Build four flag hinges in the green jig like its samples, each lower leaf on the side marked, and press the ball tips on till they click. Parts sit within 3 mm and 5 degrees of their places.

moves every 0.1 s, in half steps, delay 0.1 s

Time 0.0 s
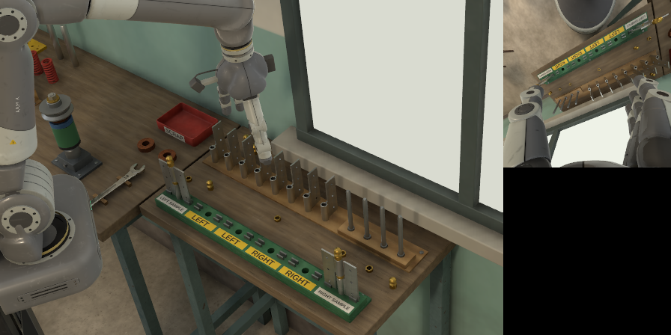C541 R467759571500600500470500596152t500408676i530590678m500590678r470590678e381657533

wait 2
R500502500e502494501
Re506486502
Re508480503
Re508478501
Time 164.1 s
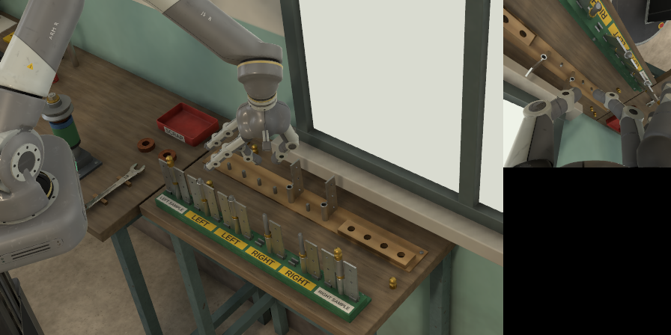C541 R470797593493598518400492503019t500478676i530624657m500520678r470625657e403662586

R534512537520554492500
R530518536520554492500
R527522533516550491500
R521528526512542489500
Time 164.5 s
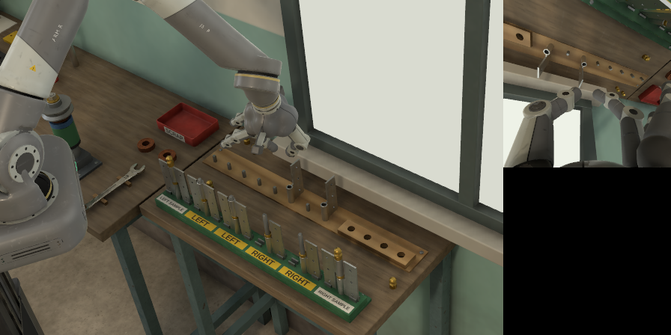C541 R478799602508594533410493543019t500478676i530624657m500520678r470625657e405662584

R512540519510530491500
R509546511506520494500
R505538504503510497500
R501524498
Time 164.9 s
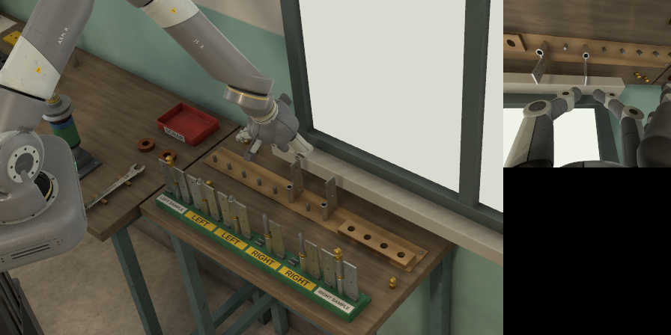C541 R482807607522591536423493564019t500478676i530625657m500521678r470625657e407666586

R499510497
hold
hold
R498520499
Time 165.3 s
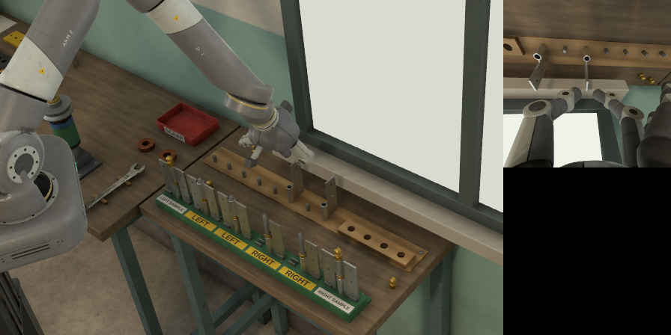C541 R482810607523590536424494565019t500478676i530625657m500521678r470625657e409668587

R498538499
R500552500
R500556500499500497500
R499560497e517548523
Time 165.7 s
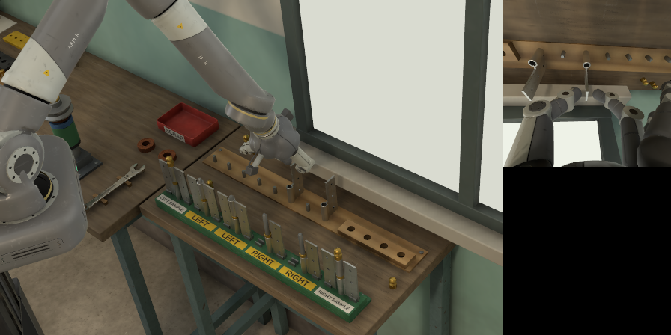C541 R482818607523591536424494564019t500478676i530625657m500521678r470625657e412673589

R498558499t500504500m500497500e516550520
R498554499m500496500e516546516
R501546498t500504500e513538513
R501528498t500504500m500496500
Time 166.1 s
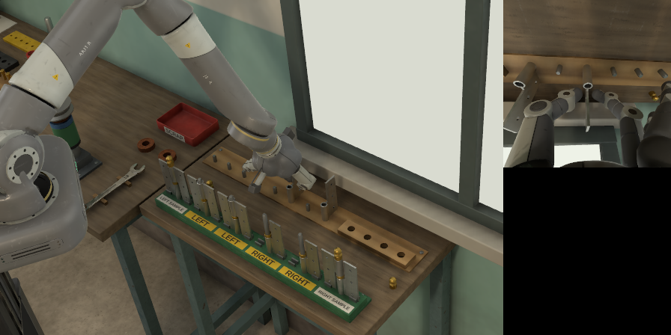C541 R482831607523591535424495564015t500480676i530625657m500518678r470625657e416683593

R498514499t500504500m500496500
R498506499t500504500m500496500
R500504500t500504500m500496500
Rt500504500m500496500
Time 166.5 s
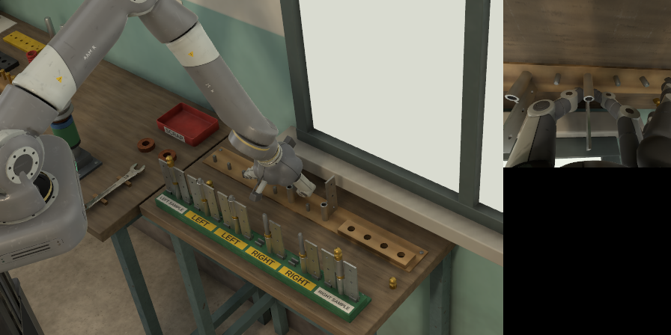C541 R482835607524590535424495564006t500484676i530625657m500514678r470625657e417687594

Rt500504500m500496500
Rt500504500m500499500
Rt500502499i500499501m500497498r500499501
R498496499t500505498i500495504m500491496r500495504
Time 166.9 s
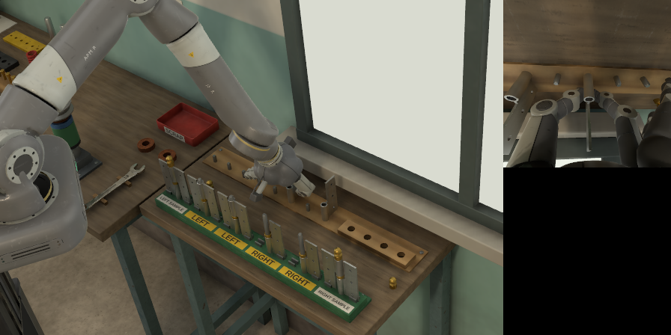C541 R482835607524590535424495564001t500487676i530625657m500511678r470625657e417687594

R498478499t500507496i500493506m500486494r500493506
R499454497500504500500t500506497i500492506m500488495r500493506
R497436490499518502500t500507497i500492506m500489496r500492506
R493432483497532503500t500506497i500492506m500490496r500492506
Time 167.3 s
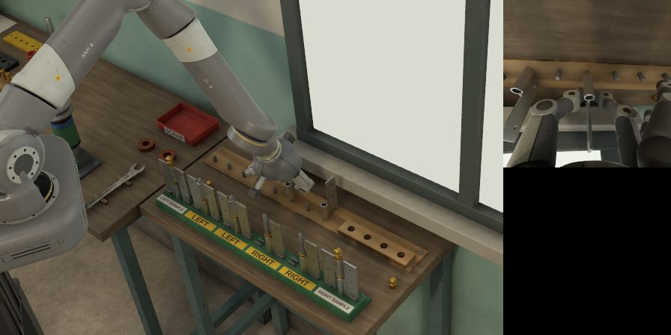C541 R482830607524590535425495565000t500488675i530618662m500510677r470619662e416683593

R493444483495536507500t500506498i500492505m500491497r500492506
R493460485494538511500i500492505r500492505e478458484
R496468486492538512500i500492505r500492505
R498474489492530512500i500492505m500492496
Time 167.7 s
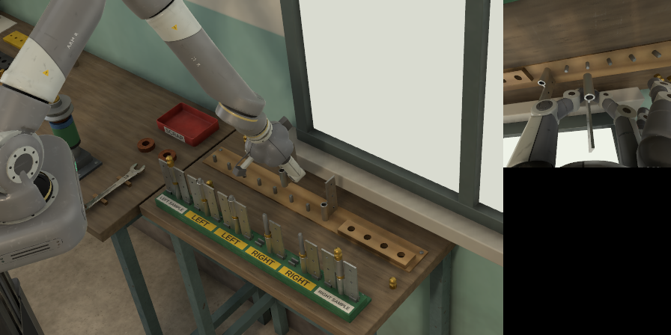C541 R480818603528593526445493583000t500488676i530608669m500510678r470609669e409670589

R499478489494524513500i500492504r500494503
R498480489495524513500i500491504e473504524
R498480489495524513500i500493503r500495502e471510530
R497480490494526517500t500505498r500495502e476512526
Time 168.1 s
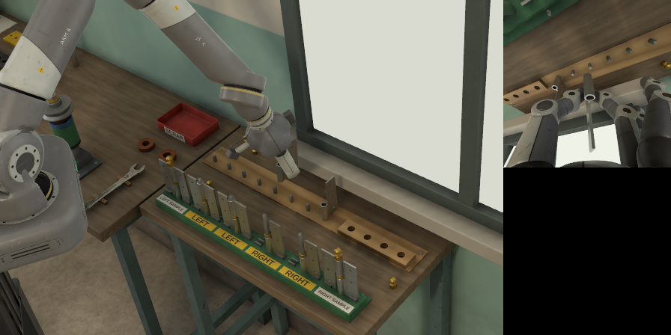C541 R480813600523596516464493593000t500488676i530598674m500510677r470601673e405667590

R499476485494530523500e489516519
R500474481495532528500r500496502
R500472481497534533500
R499470478498538542500
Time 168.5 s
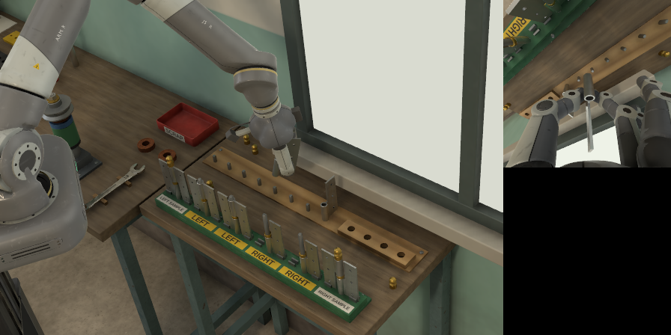C541 R479808597509599508486493599000t500488676i530595676m500510677r470596675e402670594

R502470475501540547500
R503472473505540548500
R501474473510538550500
R500476475515536549500
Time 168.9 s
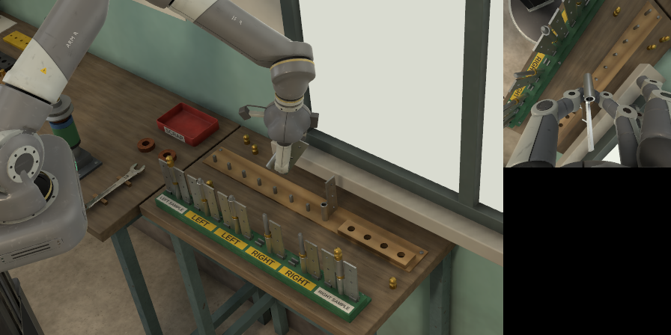C541 R478801592479597510518494598000t500488676i530595676m500510677r470594677e414674588

R502478475518534551500
R502480475521532550500
R500482475525532549500
R498484476530532548500
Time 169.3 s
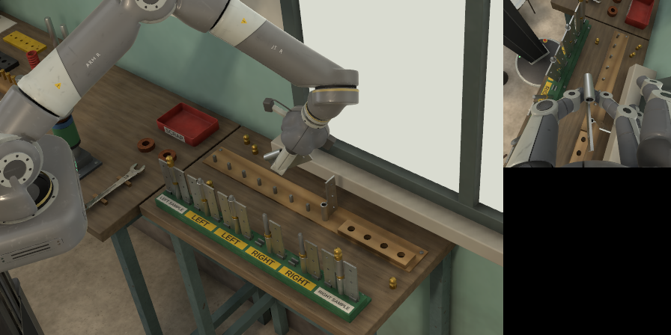C541 R477796586450582529544496590000t500488676i530595676m500510677r470594677e433680571

R498486476529530544500
R499486478529526538500
R498486482527522533500
R496486482521516524500
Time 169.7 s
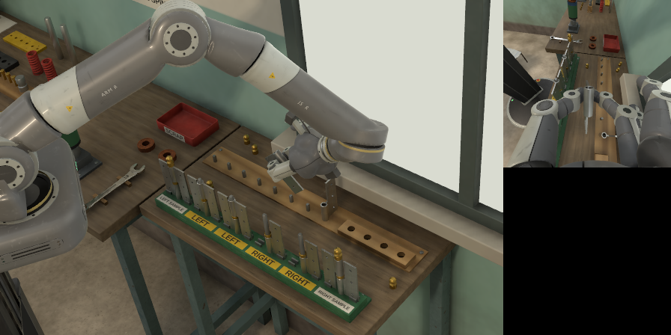C541 R477792581436554555564497577000t500488676i530595676m500510677r470594677e447690550

R496488482516512516500
R495492484509508510500
R495496490504504506500
hold
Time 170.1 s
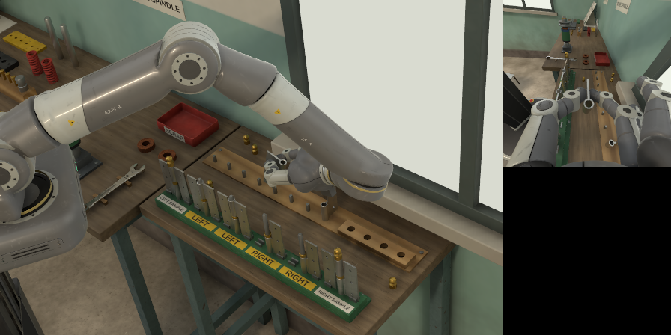C541 R476790577436539566571497570000t500488676i530595676m500510677r470594677e450693539

hold
R500500500
Rm500493498
Rt500504498i500501500m500494498r500502499
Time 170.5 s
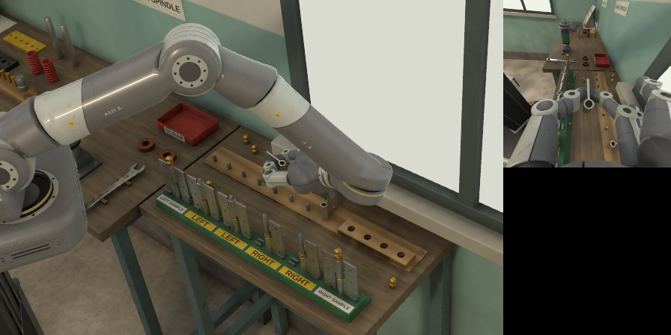C541 R475790577436537567571498570000t500488676i530595676m500510677r470594677e450694538

Ri500503499r500503498
Ri500505498m500494498r500505498
Ri500505498m500495498r500505498
Ri500505498r500505498
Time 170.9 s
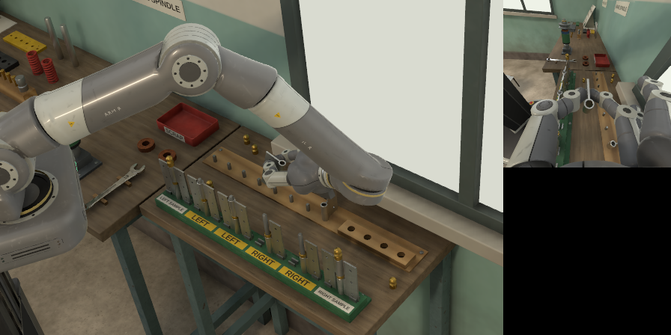C541 R475790577436537567571498570000t500488676i530597675m500511678r470597675e450694538

Rt500503498i500504498r500503498
Rr500503498
hold
Ri500502499r500502499
